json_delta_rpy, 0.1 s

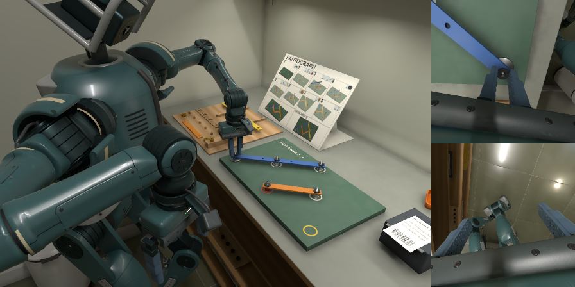R 311 -312 231, -1 0 -100, -38 -92 0, 110. L 304 291 55, 0 0 -100, -87 -49 0, 18. Base. Camera 466 -663 676, -20 83 -52, 97 22 -3

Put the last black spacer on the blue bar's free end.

{"left": {"position": {"x": 0.0, "y": -0.1, "z": -0.7}, "grip": 0.00}}
